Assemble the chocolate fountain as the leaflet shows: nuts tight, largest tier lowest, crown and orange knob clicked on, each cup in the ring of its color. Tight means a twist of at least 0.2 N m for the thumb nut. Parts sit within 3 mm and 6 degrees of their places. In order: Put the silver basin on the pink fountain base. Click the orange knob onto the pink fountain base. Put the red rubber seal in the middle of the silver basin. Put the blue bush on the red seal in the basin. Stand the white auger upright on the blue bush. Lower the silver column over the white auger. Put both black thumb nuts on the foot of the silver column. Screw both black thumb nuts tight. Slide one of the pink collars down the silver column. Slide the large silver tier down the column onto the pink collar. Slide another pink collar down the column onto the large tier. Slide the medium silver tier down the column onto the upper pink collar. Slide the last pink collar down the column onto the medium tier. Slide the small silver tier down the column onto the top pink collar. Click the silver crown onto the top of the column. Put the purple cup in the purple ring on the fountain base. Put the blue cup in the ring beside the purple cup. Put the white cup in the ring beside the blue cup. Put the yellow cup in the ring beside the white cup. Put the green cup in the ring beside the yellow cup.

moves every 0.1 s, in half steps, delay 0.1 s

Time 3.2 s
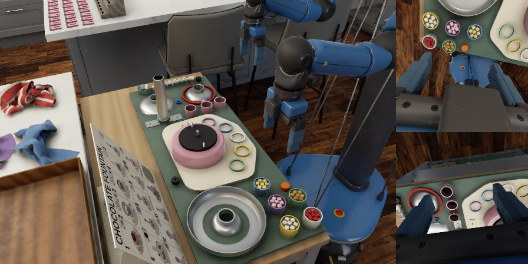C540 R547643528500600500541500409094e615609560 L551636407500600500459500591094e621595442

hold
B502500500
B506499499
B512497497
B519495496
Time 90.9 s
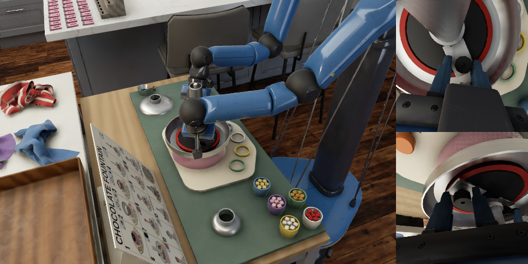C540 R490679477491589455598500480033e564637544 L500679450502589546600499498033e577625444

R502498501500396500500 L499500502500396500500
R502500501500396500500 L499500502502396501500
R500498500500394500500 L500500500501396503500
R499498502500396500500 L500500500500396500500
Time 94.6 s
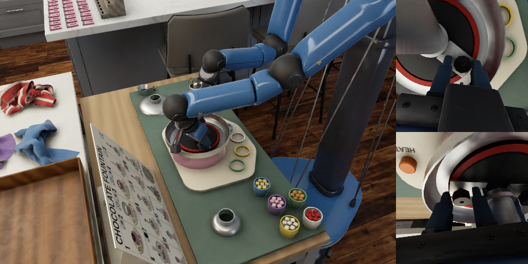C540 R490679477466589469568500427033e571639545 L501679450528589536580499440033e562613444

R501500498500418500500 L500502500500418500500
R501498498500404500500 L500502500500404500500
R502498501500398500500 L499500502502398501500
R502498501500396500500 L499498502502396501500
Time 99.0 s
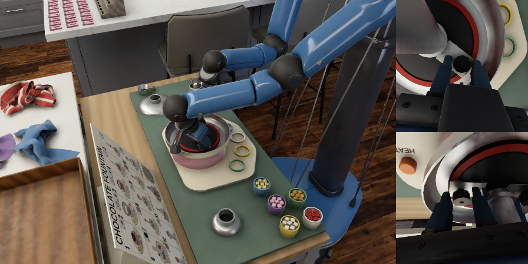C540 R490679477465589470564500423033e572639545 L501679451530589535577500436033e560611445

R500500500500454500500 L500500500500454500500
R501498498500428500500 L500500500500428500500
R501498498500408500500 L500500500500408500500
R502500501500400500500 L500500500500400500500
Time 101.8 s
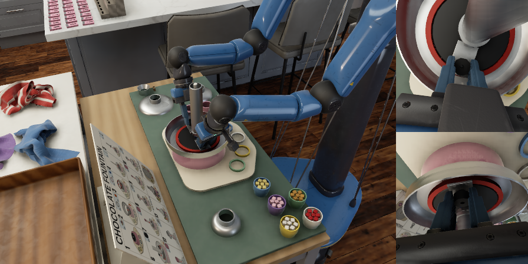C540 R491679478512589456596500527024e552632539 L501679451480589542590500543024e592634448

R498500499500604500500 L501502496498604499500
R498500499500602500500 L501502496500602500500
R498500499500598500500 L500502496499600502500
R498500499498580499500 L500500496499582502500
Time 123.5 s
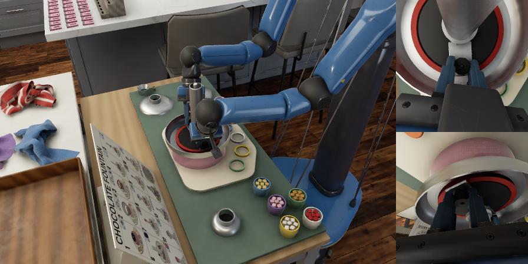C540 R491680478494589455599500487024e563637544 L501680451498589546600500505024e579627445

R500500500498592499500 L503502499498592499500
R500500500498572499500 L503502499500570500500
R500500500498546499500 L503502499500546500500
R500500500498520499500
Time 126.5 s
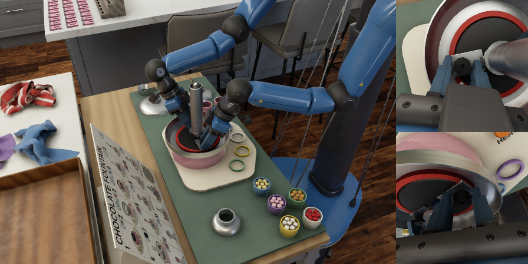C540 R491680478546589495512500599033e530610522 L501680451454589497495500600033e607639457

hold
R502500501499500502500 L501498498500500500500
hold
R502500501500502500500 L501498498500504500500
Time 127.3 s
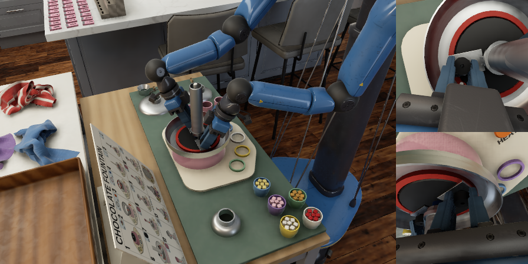C540 R491680478545589490521500598024e532613524 L501680451454589502504500600024e607639456

R500500500500562500500 L500500500500562500500
R500500500500562500500 L501500498500564500500
R500500500500564500500 L501500498500562500500
R500500500500564500500 L501500498500562500500
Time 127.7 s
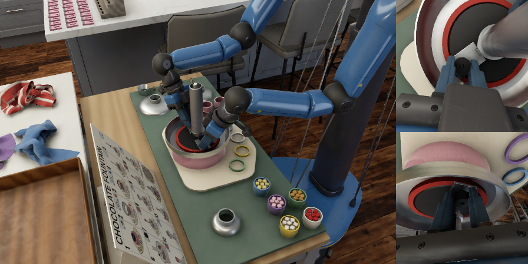C540 R491680478535589469567500575024e542625534 L501680451461589525553500585024e601638452

R500500500500564500500 L501498498500564500500
R500500500500564500500 L501498498500564500500
R500500500500564500500 L500498500500562500500
R500500500500562500500 L501498498500562500500
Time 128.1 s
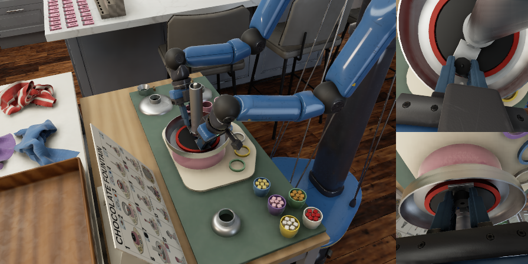C540 R491680478516589457594500534024e554633540 L501680451477589540586500551024e590633448

R500500500500562500500 L503498499500562500500
R500500500500564500500 L503498499500562500500
R500500500500564500500 L503498499500564500500
R500500500500562500500 L503498499500564500500
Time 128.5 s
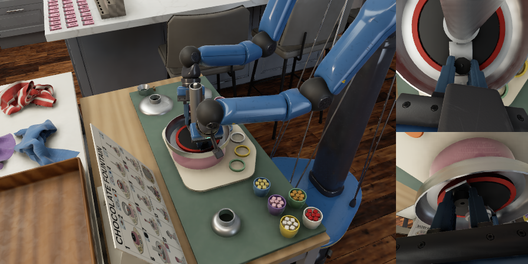C540 R491680478497589454600500493024e562637543 L501680451495589546599500512024e581628445

R500500500500562500500 L503498499500564500500
R500500500500564500500 L503498499500564500500
R500500500500566500500 L503498499500564500500
R500500500500562500500 L503498499500562500500
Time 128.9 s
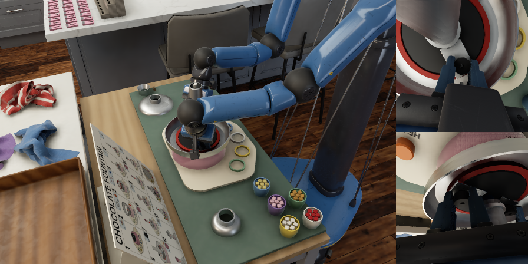C540 R491680478474589462582500443024e571639546 L501680451519589543592500460024e566616444

R500500500500548500500 L503498499500550500500
R500500500498534499500 L503498499500534500500
R500500500498520499500 L503498499500520500500
hold
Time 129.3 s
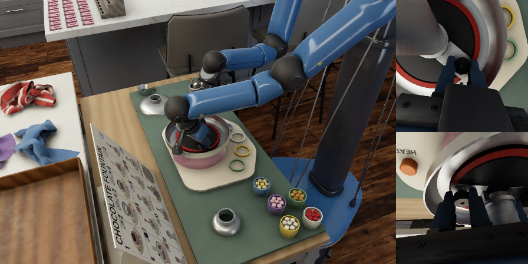C540 R491680478464589472562500421024e573639545 L501680451530589535576500435024e560610445

hold
R500500500500504500510 L503498499500504500510
R500500500500504500509 L503498499500504500509
hold
hold
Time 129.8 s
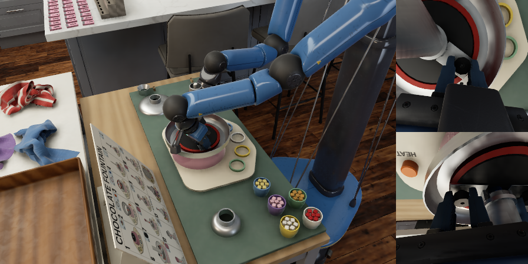C540 R491680478463589472561500420024e573639545 L501680451531588535574500433030e560610445

hold
hold
L497498501
L496490499
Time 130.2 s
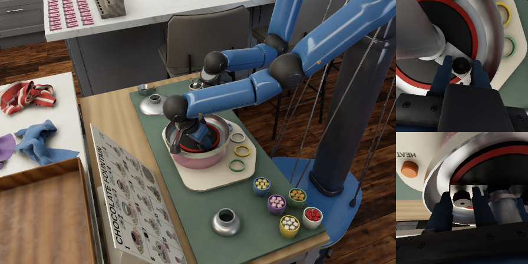C540 R491680478463589473559500420033e573639545 L501680451532588534574500432033e559610445

R502496501 L493476491499500502500
R507486505 L489462479497500507500
R510476508 L490454470495500513500
R511464517 L497460464491500522500
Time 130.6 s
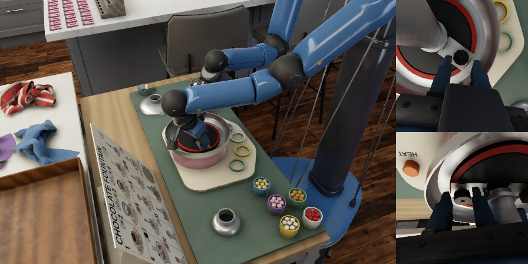C540 R492677479463589473559500420033e573640546 L499672447527591532573502432033e562612444

R511454526 L503468458486500531500
R506456539503498499500 L516480446484494530500
R498464551505494498500 L526492428484484526500
R496478554513482494500 L535506410484472513500
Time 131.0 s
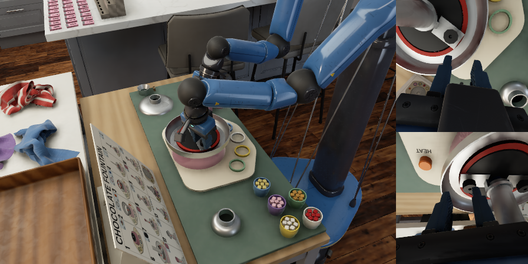C540 R493668487464589473561501421033e575640548 L502668434504597522576511436033e575624443

R506496550521466491530 L542518398487464499500
R515510544529456492500 L542524396491460490500
R521518540535450492500 L541526400494460487500
R522518538538450495500 L533520421495470490500
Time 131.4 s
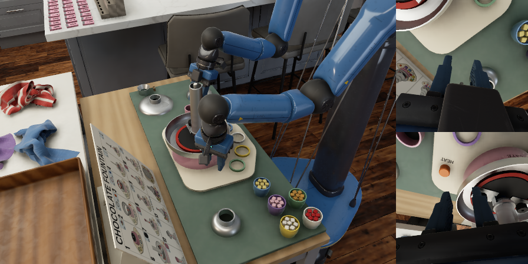C540 R496669497477596483583510445036e573640548 L511672412503599516591504460033e581626436

R523516541537450499500 L523512447496480494500
R523516541535450503500 L513506473497488497500
R521518540535452509500
R520518542534454513500
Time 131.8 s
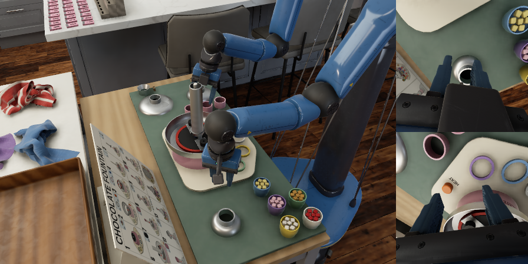C540 R500673505478598499596521479063e574640548 L514674404505599515595500469033e582625433

R521516540533454515500 L500498500
R520516538532456512500
R520516538532456510500
R519516540534456507500
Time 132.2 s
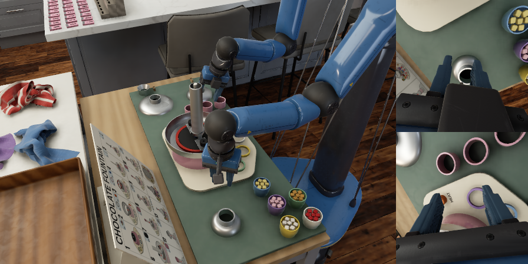C540 R504676514466593513593531520063e583641554 L514674404505599514595500469033e582625433

R520516538535456503500
R520516538535458503500
R520516538536456507500
R520514538537454510500
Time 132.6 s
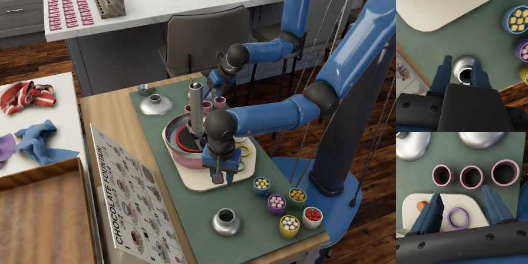C540 R508680522457587525579523557063e591642560 L514674404505599514595500469033e582625433

R518514537535454514500
R516514536533454519500
R519514535533452521500
R517512532529452524500
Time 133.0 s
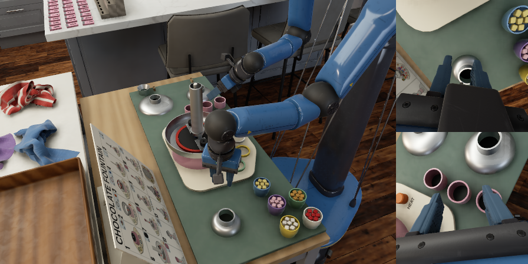C540 R512683530437573528551511585063e601640572 L514674404505599514595500469033e582625433

R516512532524452526500
R514510525519460522500
R511506517513474516500
R505504508505486508500 L500500500
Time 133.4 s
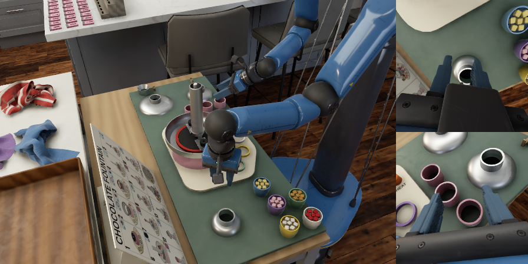C540 R516686537418556515518500598063e613633588 L514674405505599514595500469033e582625433

R501502503501494503500
hold
hold
R500502500
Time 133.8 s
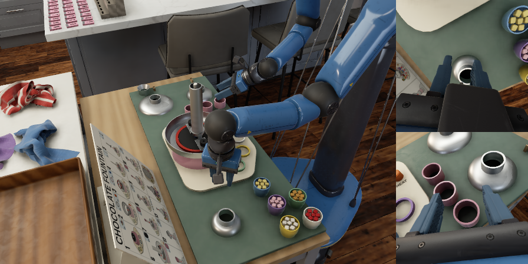C540 R516686537417555513515500599063e614633589 L514674404505599514595500469033e582625433

R502514501
R501530503
R499548502
R500556500
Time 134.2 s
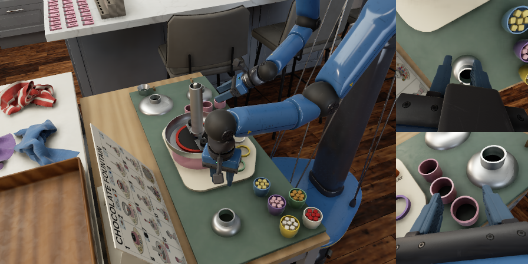C540 R516691537417554513515500599063e613633588 L514674405505599514595500469033e582625433

R502544501
R500524500500500500460
R500510500500502500460
R502502501500500500460
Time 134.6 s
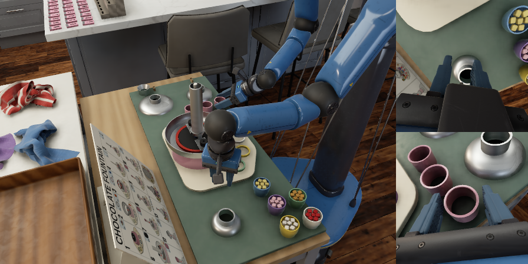C540 R516699537417554513516500599063e611634586 L514674405505599514595500469033e582625433

hold
R500498500500500500460
R500500500500500500490
R500498500500500500490
R500490500500500500490
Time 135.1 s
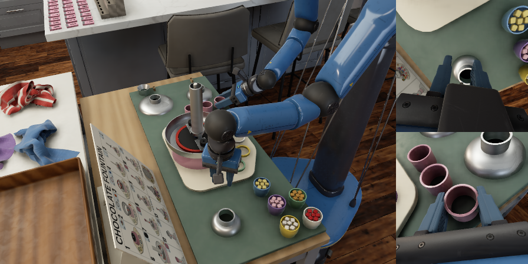C540 R516699537417554513515500599046e611634586 L514674405505599514595500469033e582625433

R500478500
R500460496
R495440485500498500500
R490424466500496500500
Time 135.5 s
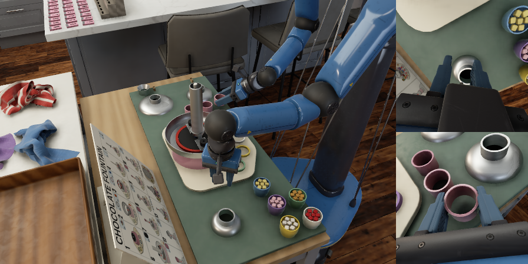C540 R516694537417554513515500599046e612634587 L514674405505599514595500469033e582625433

R483414449500494500500
R478408434500492500500
R476406429499490502500
R477404427499490502500
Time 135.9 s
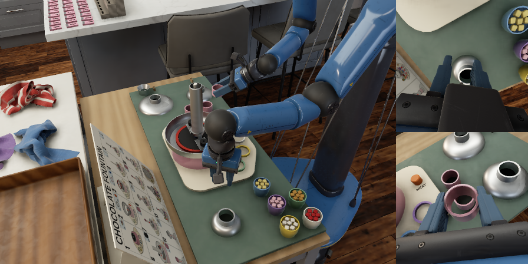C540 R512673524417555508510500600046e606636584 L514674405505599514595500469033e582625433

R477404427500490500500
R477404427500490500500
R477404427500490500500
R477404427500490500500
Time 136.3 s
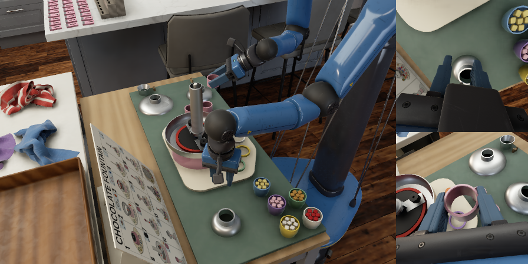C540 R507652508416554502502500600046e596641570 L514674405505599514595500469033e582625433

R477404427500490500500
R477404427500490500500
R478408425499490502500
R475424422499488502500
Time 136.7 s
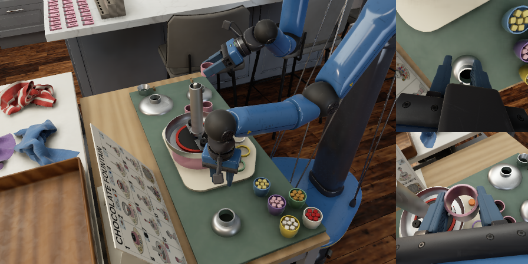C540 R502631492416555495494500600046e584641550 L514674405505599514595500469033e582625433

R472444416500488500500
R471474409500488500500
R473502408500486500500
R480512430500488500500
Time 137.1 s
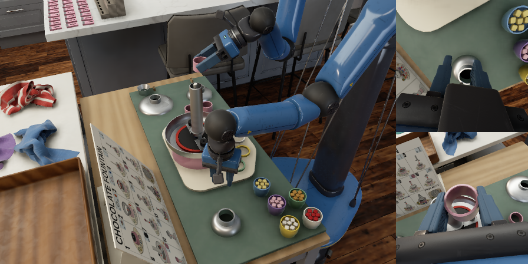C540 R496622472417554488485499599046e575637534 L514674404505599514595500469033e582625433

R487510456
R495506481497496501500
R500502496
hold
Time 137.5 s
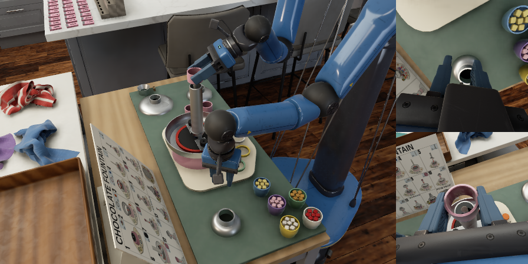C540 R493624464418554484481500598046e574636531 L514674404505599514595500469033e582625433

hold
R500504500
R501510498
R503522499
